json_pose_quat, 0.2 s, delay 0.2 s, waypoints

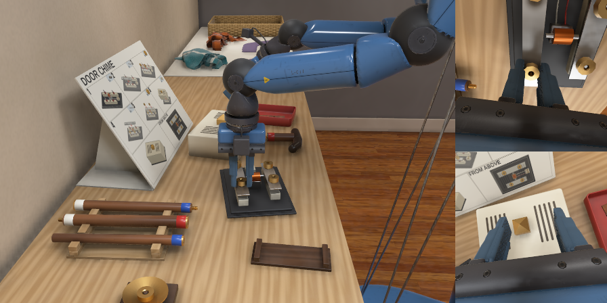R 532 -288 154, 66 -25 -71, -35 -94 0, 62. L 521 55 58, 0 0 -100, -100 4 0, 22. Base. Camera 545 879 509, 1 -91 -42, -100 0 -1
{"right": {"position": [0.532, -0.288, 0.154], "rotation": [0.068, 0.909, -0.163, 0.378], "gripper": 0.062}, "left": {"position": [0.521, 0.055, 0.058], "rotation": [0.000, -0.691, 0.723, -0.001], "gripper": 0.022}, "base": [0.000, 0.000, 0.000]}

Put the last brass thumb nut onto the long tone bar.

{"right": {"rotation": [0.067, 0.909, -0.165, 0.378]}, "left": {"position": [0.520, 0.055, 0.058], "rotation": [0.000, -0.307, 0.952, -0.001], "gripper": 0.000}, "base": [0.000, 0.000, 0.001]}
